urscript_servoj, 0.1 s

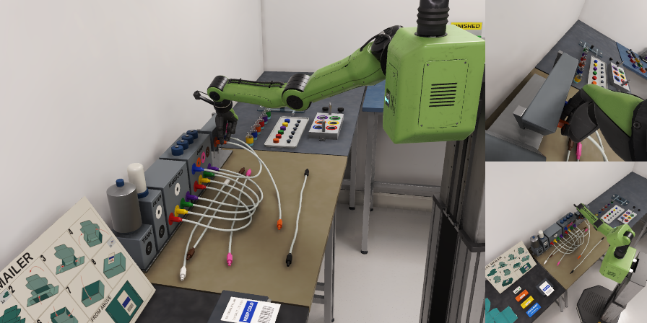R joints 48 36 38 -87 89, 544 -570 983, 18 18 -97, -39 -89 -24, 6, tips 10 37 123, 24 57 126, 5 58 125, -10 43 56. Torso joints 828. Base. Camera 476 1153 1720, 0 -90 -43, -100 3 -6
servoj([0.8402, 0.6216, 0.6674, -1.5126, 1.5571])
rq_move(239)
set_thumb([0.010, 0.037, 0.123])
set_index([0.024, 0.057, 0.126])
set_middle([0.005, 0.058, 0.125])
set_ring([-0.010, 0.043, 0.056])
set_torso([0.828])
set_base([0.000, 0.000, 0.0000])

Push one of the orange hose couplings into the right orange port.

servoj([0.8463, 0.6158, 0.6855, -1.5012, 1.5655])
rq_move(255)
set_thumb([0.023, 0.085, 0.090])
set_index([0.018, 0.027, 0.110])
set_middle([0.004, 0.031, 0.109])
set_base([0.000, 0.000, 0.0009])
